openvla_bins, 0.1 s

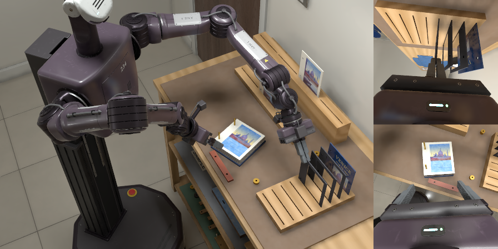R 70 47 1760, 49 27 83, 72 42 -56, 110. L 389 112 1669, 34 94 9, 90 -35 24, 2. Base. Camera 1498, -6 -67 -74

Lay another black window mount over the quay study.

128 128 128 128 128 128 255 128 126 125 128 128 128 1 128 128 128
